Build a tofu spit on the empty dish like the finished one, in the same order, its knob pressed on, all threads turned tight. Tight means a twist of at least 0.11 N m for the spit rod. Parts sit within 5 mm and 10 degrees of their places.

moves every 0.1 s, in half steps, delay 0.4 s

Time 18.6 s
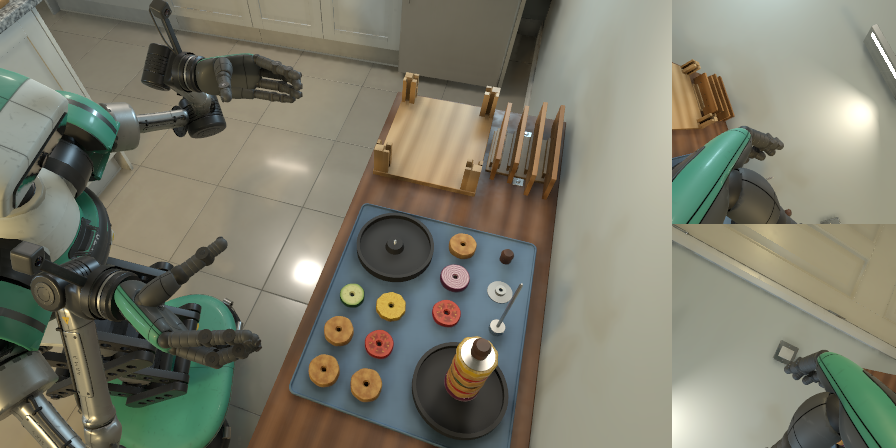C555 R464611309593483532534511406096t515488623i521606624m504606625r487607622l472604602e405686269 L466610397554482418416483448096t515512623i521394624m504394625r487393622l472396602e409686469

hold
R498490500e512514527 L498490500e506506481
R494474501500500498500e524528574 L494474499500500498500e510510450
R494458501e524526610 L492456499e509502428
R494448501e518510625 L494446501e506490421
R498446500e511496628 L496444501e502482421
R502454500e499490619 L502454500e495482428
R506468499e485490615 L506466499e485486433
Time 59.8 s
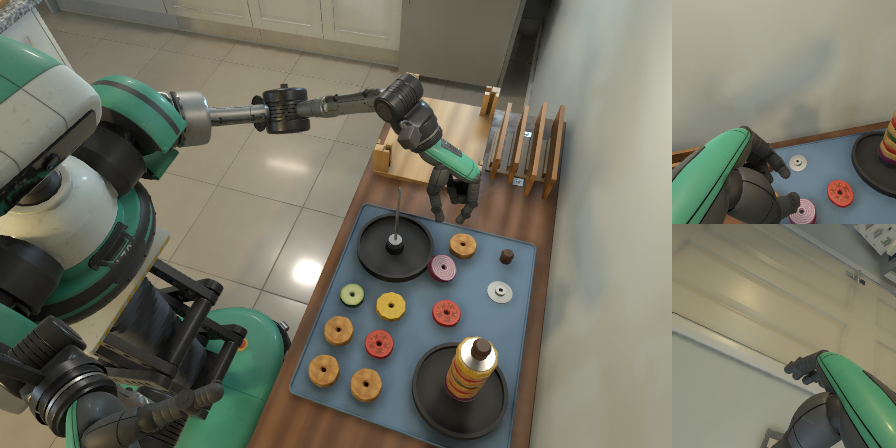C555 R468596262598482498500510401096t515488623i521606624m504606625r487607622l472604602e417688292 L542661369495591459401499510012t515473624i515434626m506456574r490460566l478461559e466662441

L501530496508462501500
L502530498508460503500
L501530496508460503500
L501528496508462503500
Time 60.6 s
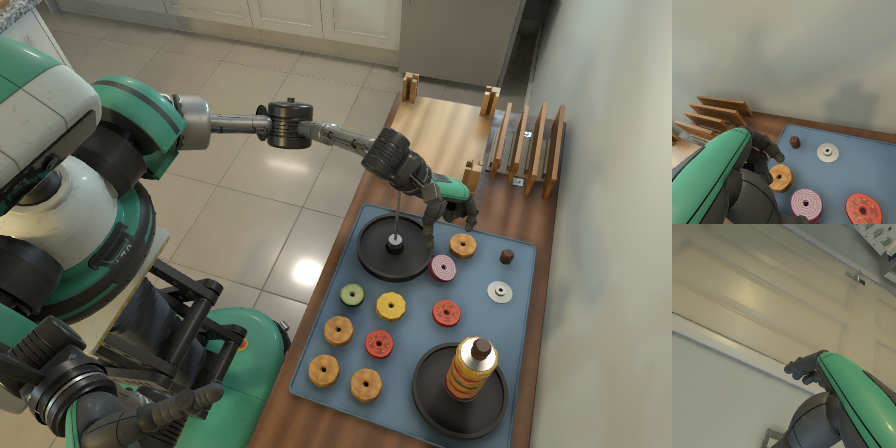C555 R468596262598482498500510401096t515488623i521606624m504606625r487607622l472604602e417687292 L543674368511595471410497456045t515494625i515412626m506456574r490460566l478461559e468665432

L503528496508462501500e508494457
L503528496506462501500
L503530496506462503500
L503530496506462503500
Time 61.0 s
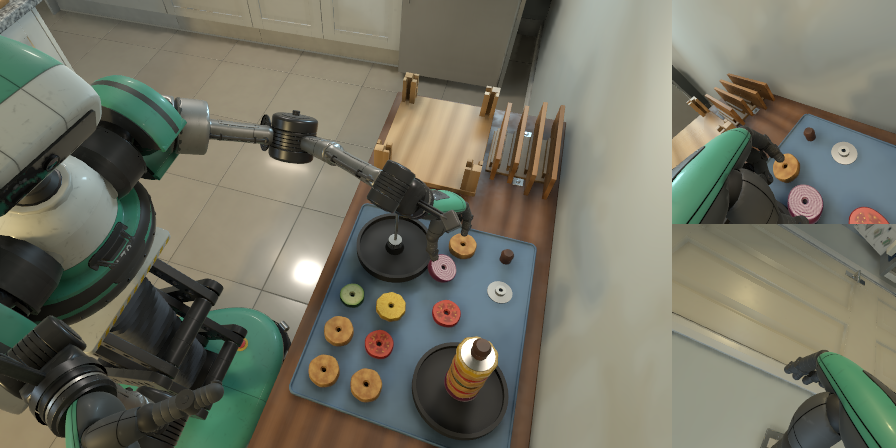C555 R468596262598482498500511401096t515488623i521606624m504606625r487607622l472604602e417688292 L544681367515597480426498433045t515494625i515412626m506456574r490460566l478461559e470666423

L501526496508466503500
L502516498506474501500
L500510498504486499500
L500504500502494500500
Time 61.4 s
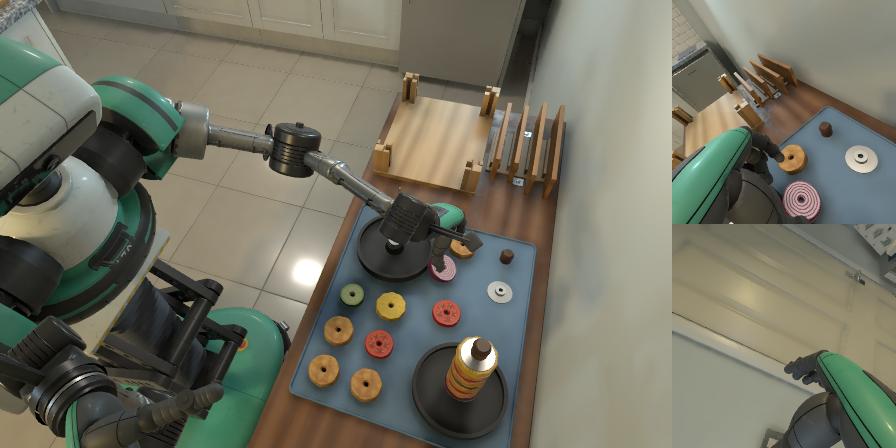C555 R468596262598482498500511401096t515488623i521606624m504606625r487607622l472604602e418688292 L545687367518598489447500415045t515494625i515412626m506456574r490460566l478461559e471665414

hold
hold
hold
L500514500
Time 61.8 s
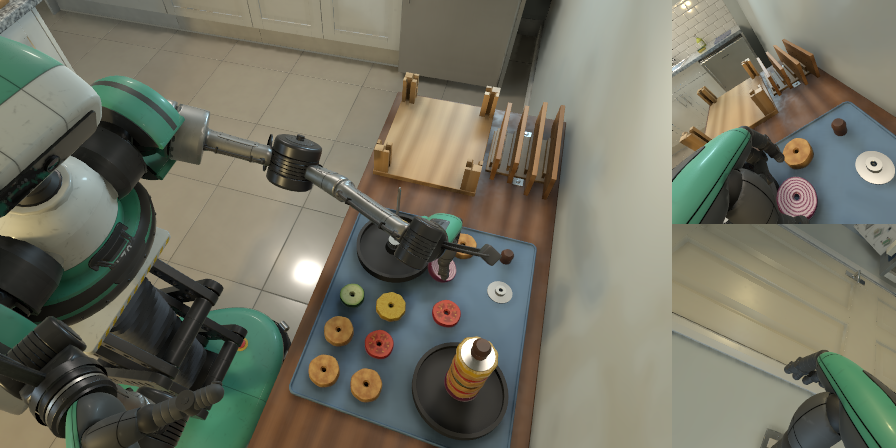C555 R468596262598482498500511401096t515488623i521606624m504606625r487607622l472604602e418687292 L545691366518598497464503407045t515494625i515412626m506456574r490460566l478461559e471664405

L498530498
L496540501
L492540501
L490534503
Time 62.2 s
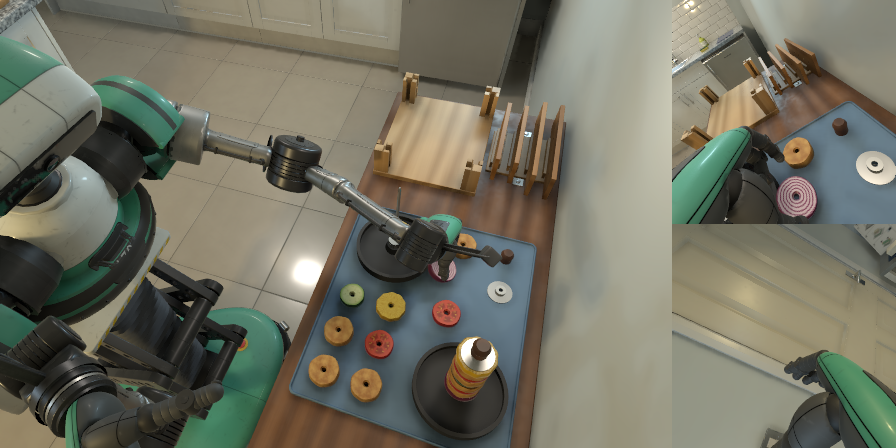C555 R468596262598482498500511401096t515488623i521606624m504606625r487607622l472604602e418688292 L545692366517598497465504406045t515494625i515412626m506456574r490460566l478461559e471664405

L491526505
hold
L498504500
hold
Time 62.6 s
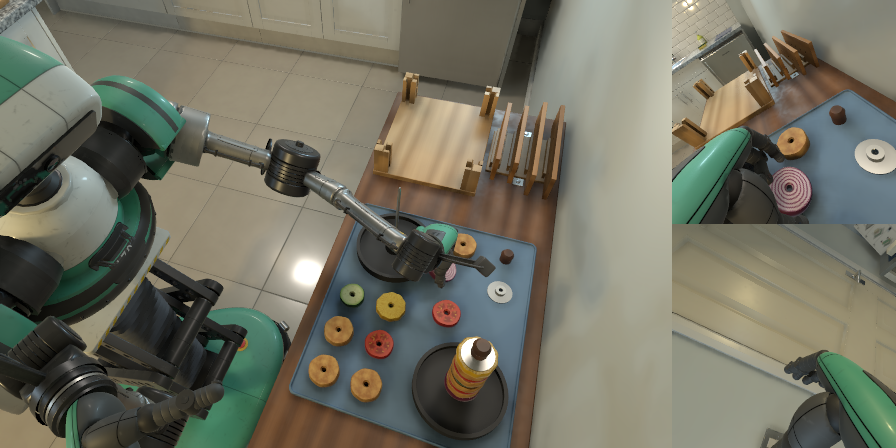C555 R468596262598482498500511401096t515488623i521606624m504606625r487607622l472604602e418688292 L544700366517598497465504406045t515494625i515412626m506456574r490460566l478461559e470667405

hold
Lt500497500i500502500
Lt500495500i500504500
L500498502
Lt500496500i500504500
Lt500497500i500504500
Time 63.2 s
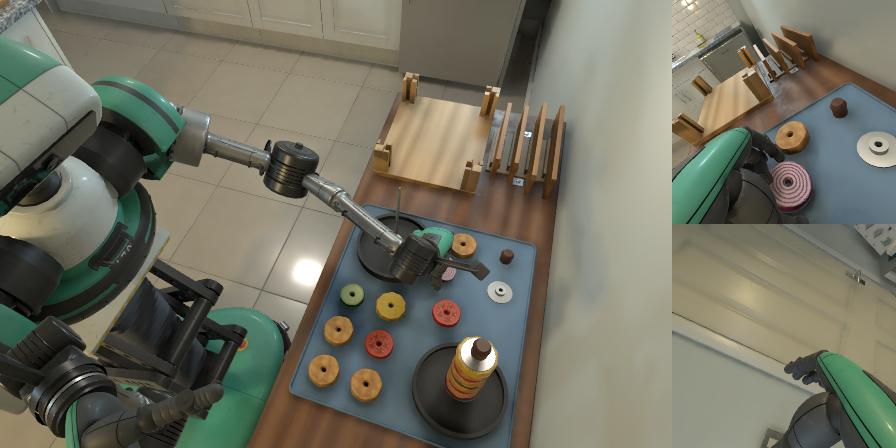C555 R468596262598482498500511401096t515488623i521606624m504606625r487607622l472604602e418688292 L543703367517598497465504406044t515494625i515412626m506456574r490460566l478461559e469670406

Lt500497500i500505500
Lt500497500i500505500
L498500500t500499500i500502500
Lt501494499i501506499m500500498r500500498l501499498
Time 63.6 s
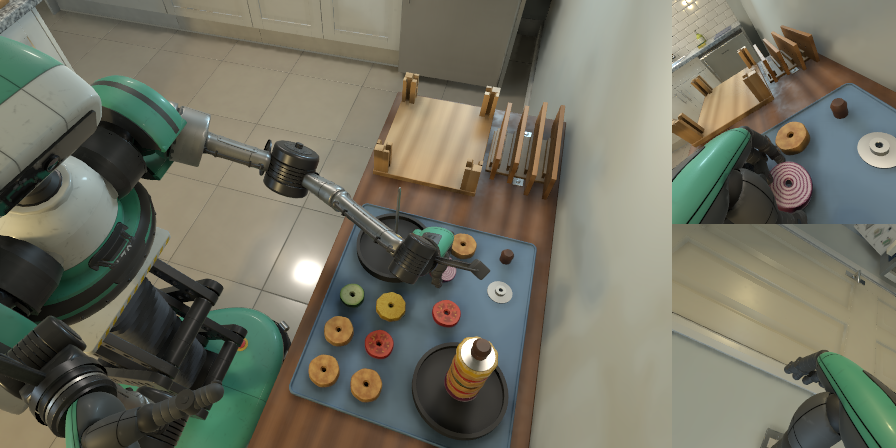C555 R468596262598482498500510401096t515488623i521606624m504606625r487607622l472604602e418688292 L543702367517598497465504406037t515489625i515417626m506456574r490460566l478461559e469670407

Lt501493499m500500497r500500497
L500496500t501492499i501507499m500500497r500500497l501499497
L502480500t500492500i500508500m500500497r500500497
L502458500498502498500m500500497r500500497l500500498
L504434501496510497500m500500497r500500497l500500498e511476521
L505420507493518495500m500500497r500500497l500500498e511474537
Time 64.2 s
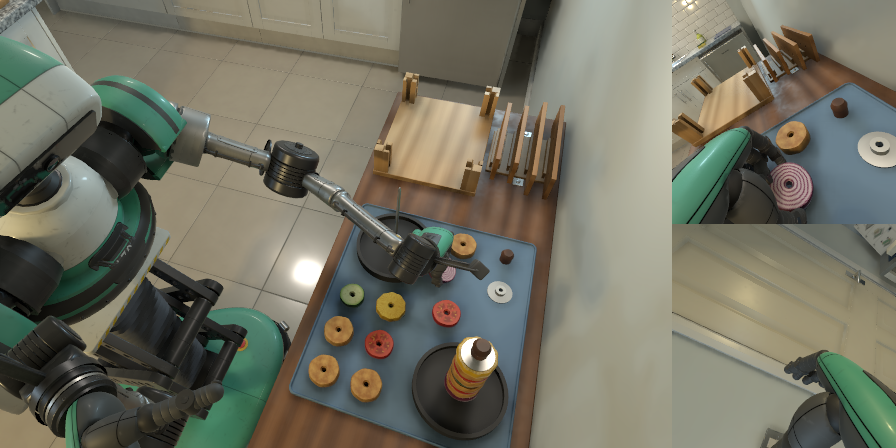C555 R468596262598482498500510401096t515488623i521606624m504606625r487607622l472604602e418688292 L543702367517598497465504406033t515487624i515420625m506456572r490460564l479460557e469670407

L507412509489526491500
L508412511487532490500i501507499m500500497r500499498l500499498
L508412511487534490500
L504412512487532490500
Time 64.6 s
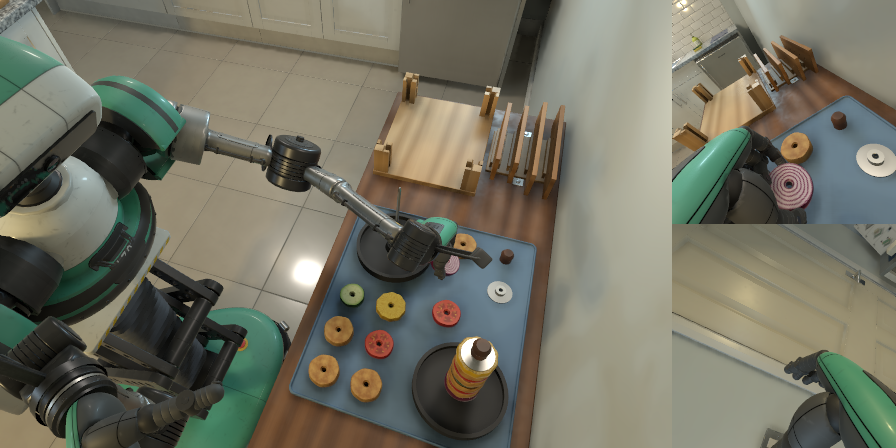C555 R468596262598482498500511401096t515488623i521606624m504606625r487607622l472604602e418688292 L544692367519598494461502408033t515487625i515421626m506456568r490460560l479460555e470667408

L493412511487532490500m500499499r500499499
L481414513487534490500e497484553
L468418514487534490500e493488555
L458422516487532490500e487494556
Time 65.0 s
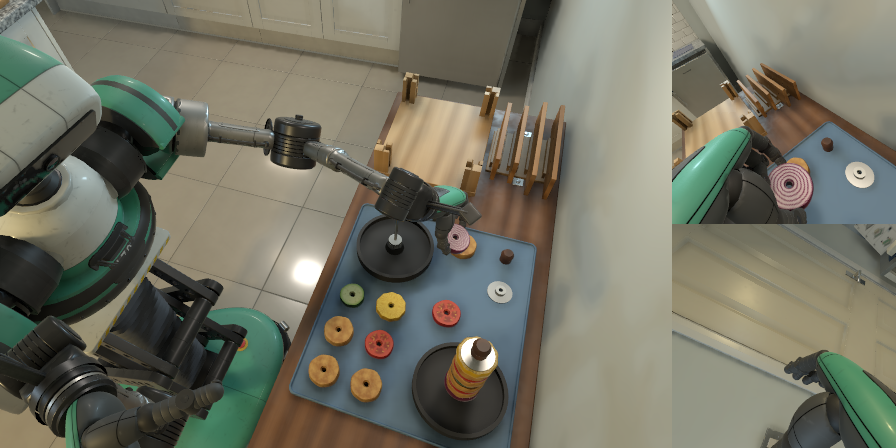C555 R468596262598482498500510401096t515488623i521606624m504606625r487607622l472604602e417688292 L546674369523595481441498419033t515487625i515421625m506456565r490459558l478459552e471663418

L449438525487532490500
L440456534485532490500
L434486547485534490500
L430506553487532490500
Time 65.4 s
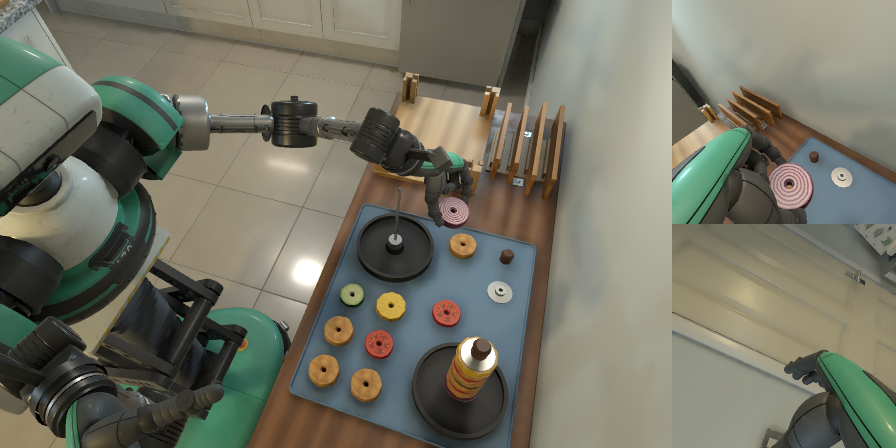C555 R468596262598482498500510401096t515488623i521606624m504606625r487607622l472604602e418688292 L541656371525591466423497436033t515487625i515421625m506455564r490458557l478459552e471660429

L441512546491526493500
L460508531494518497500
L480506515
L494504503498502500500
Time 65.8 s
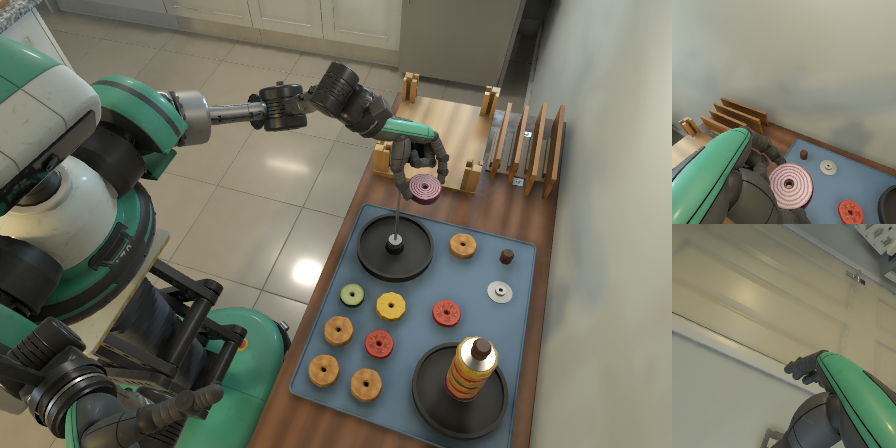C555 R468596262598482498500510401096t515488623i521606624m504606625r487607622l472604602e417688292 L528649378522585452410499456033t515487625i515421625m506455564r490458557l478459552e464663444

L500500500
hold
L500502502
L500512500
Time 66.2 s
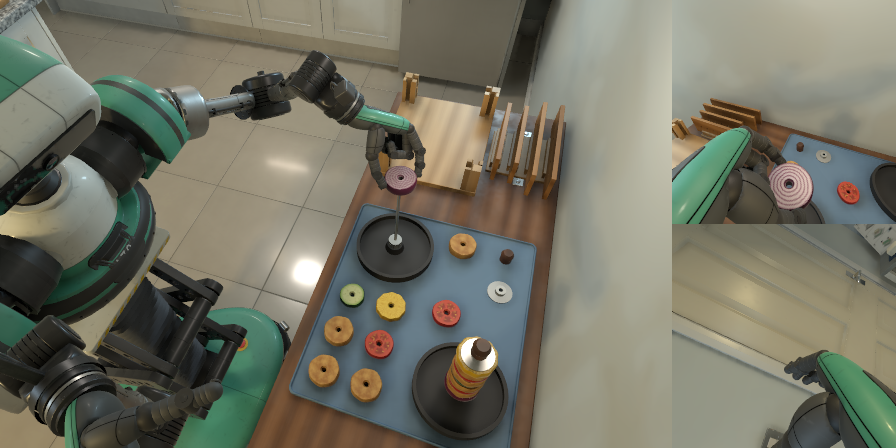C555 R468596262598482498500510401096t515488623i521606624m504606625r487607622l472604602e417688292 L520650384520582446406500466033t515487625i515421625m506455564r490458557l478459552e453666458

L500524500
L500534500
L500544500
L500568500
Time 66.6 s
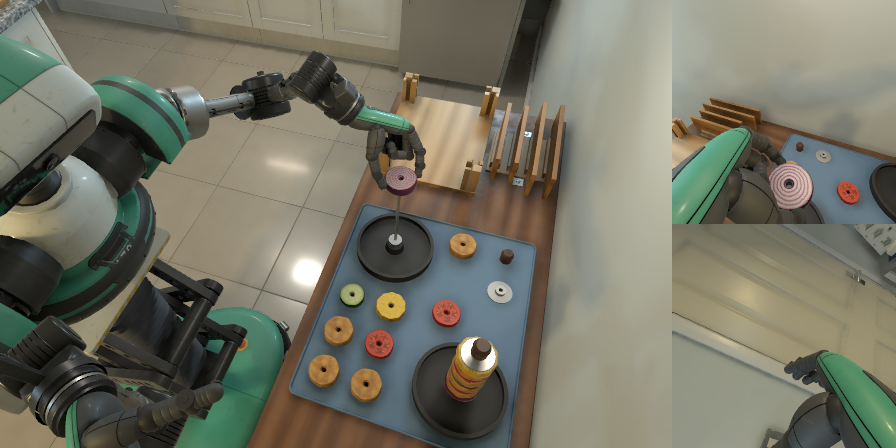C555 R468596262598482498500510401096t515488623i521606624m504606625r487607622l472604602e417688292 L521651384520582446406500466033t515487625i515421625m506455564r490458557l478459552e453666458

L500590500e459520526
L498600500
L498602500
L500604500
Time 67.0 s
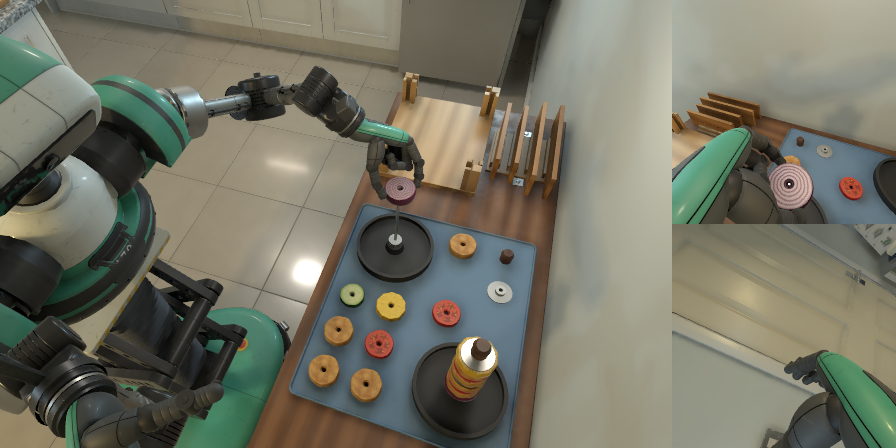C555 R468596262598482498500510401096t515488623i521606624m504606625r487607622l472604602e417688292 L521659383520582446406500466033t515487625i515421625m506455564r490458557l478459552e450668460

L500598500
L498576500
L498552500500500500500
L500526500
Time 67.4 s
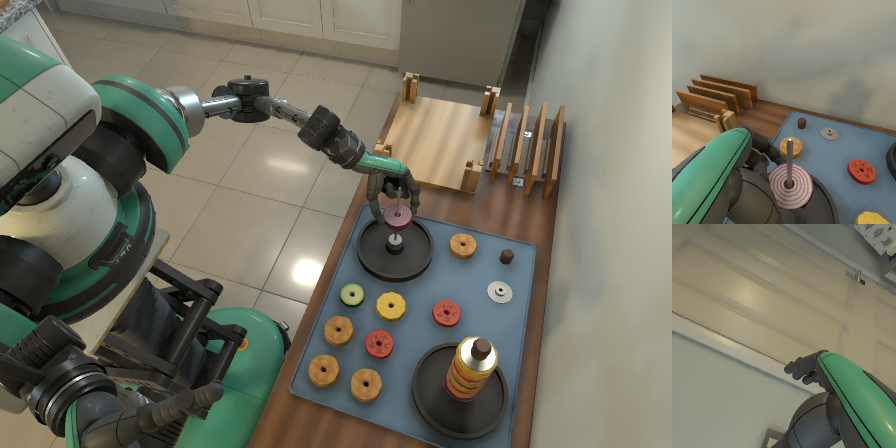C555 R468596262598482498500510401096t515488623i521606624m504606625r487607622l472604602e417688292 L521680384520582446406500466033t515487625i515421625m506455564r490458557l478459552e441673464

hold
hold
hold
L499500504t499494500i501505500
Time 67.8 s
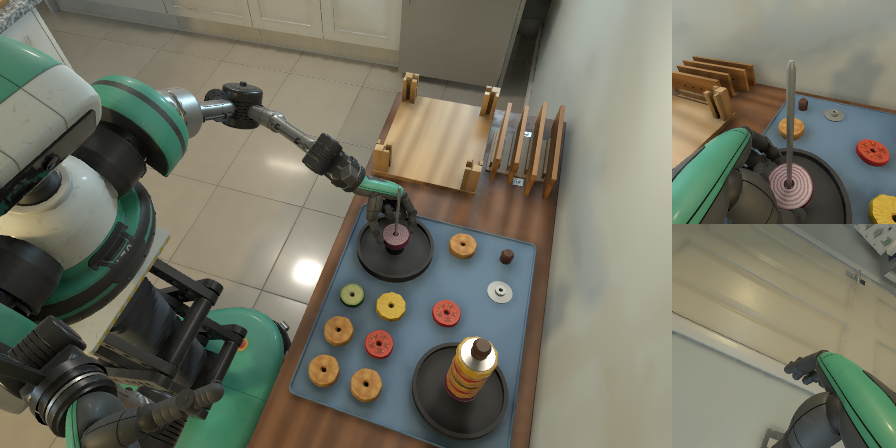C555 R468596262598482498500510401096t515488623i521606624m504606625r487607622l472604602e417688292 L521695384520582446406500466033t515487625i515421625m506455564r490458557l478459552e435677465

L497498508t500498500i500502500
L492492519t500501500i500499500
L492482531t500501500
L510466543500502500500t500502500i500498500
L534458546500504500500t500504500i500495500m500501502r500500502l500500502e505458522
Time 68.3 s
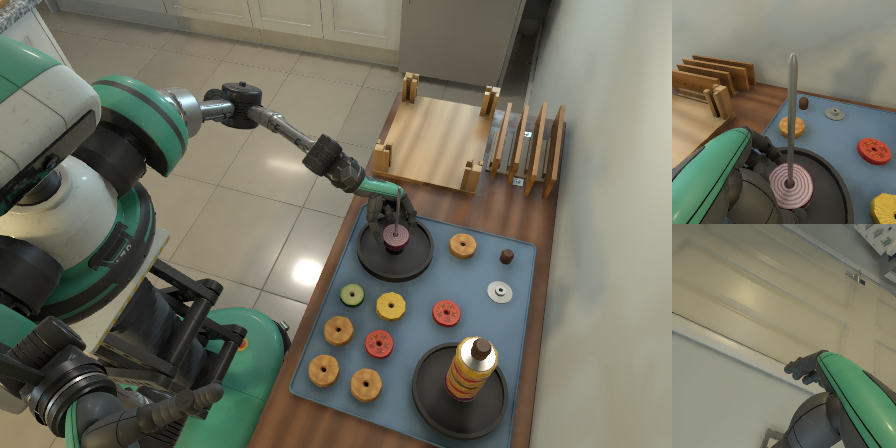C555 R468596262598482498500511401096t515488623i521606624m504606625r487607622l472604602e417688292 L521695384520582446406500466034t515487625i515421625m506455564r490458557l478459552e435677465

L566466528500510500500t500505500i500494500m500501505
L594480506500518500500m500501507r500502506l501503503
L605494488500526500500m500500506r500501505l501502503
L606506478500532500500m500500504l501501503
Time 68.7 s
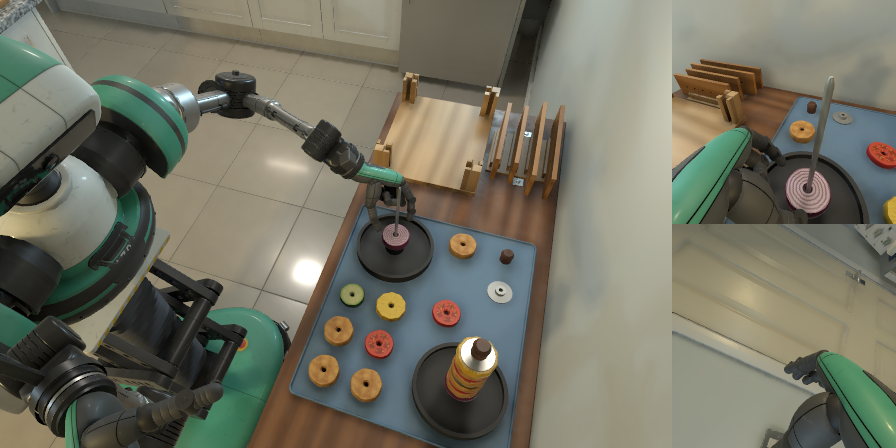C555 R468596262598482498500510401096t515488623i521606624m504606625r487607622l472604602e417688292 L521690391519582446406500467037t516489625i515419625m506455564r490458557l478459552e432673470

L594522465500532498500m500500503r500500502l500500502
L581536455500526498500r500500502l500500502
L557538456500520498500
L536530465500512498500l500500502
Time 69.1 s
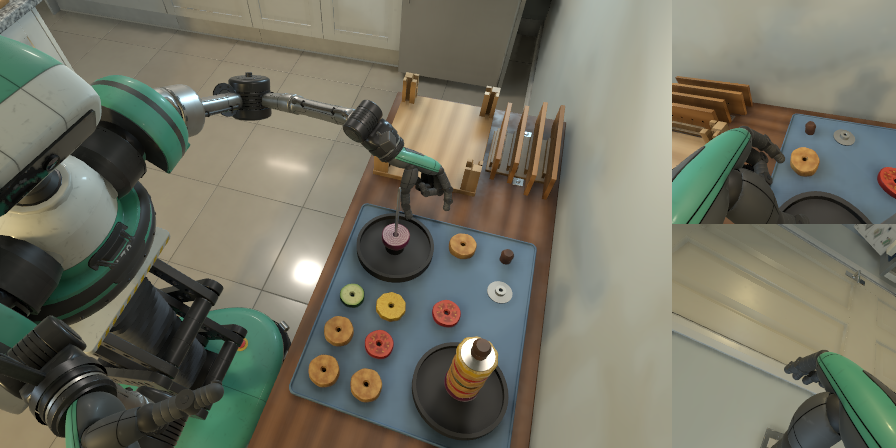C555 R468596262598482498500511401096t515488623i521606624m504606625r487607622l472604602e417688292 L540687392510582444402499481043t516493625i515414625m506457572r490459563l479461556e442671465

L516518482
L505506493
L500500500500500498500
hold
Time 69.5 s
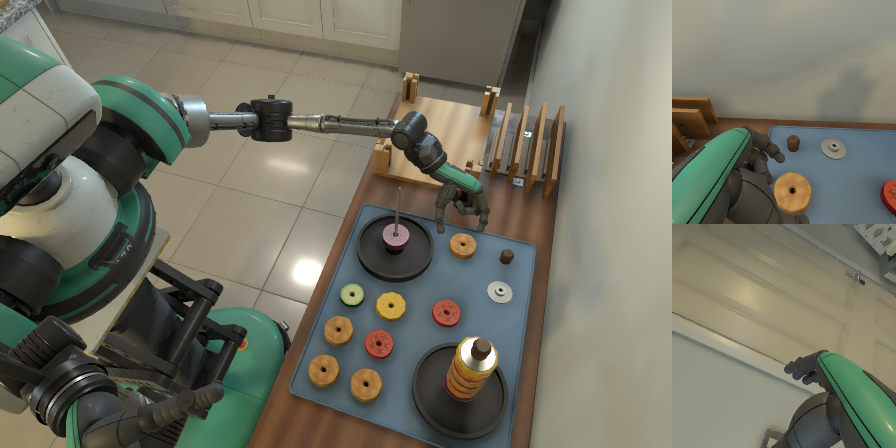C555 R469596262598483498500511401096t515488623i521606624m504606625r487607622l472604602e417687292 L555693384500582442400499499043t516493625i515414625m506457574r490459565l479461559e455675449

hold
L500520500
L500542500
L500550500
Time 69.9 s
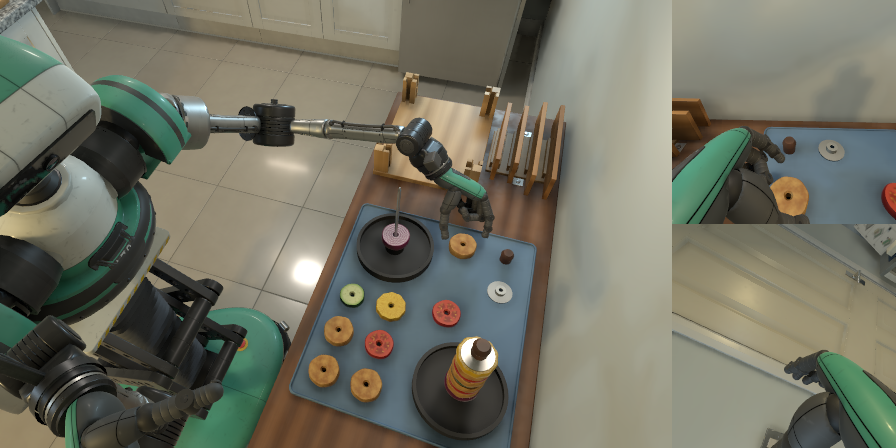C555 R468596262598482498500510401096t515488623i521606624m504606625r487607622l472604602e417687292 L556695383500582442400500500043t516494625i515414625m506457574r490459565l479461560e456676446

L500542498
L500524498
hold
hold
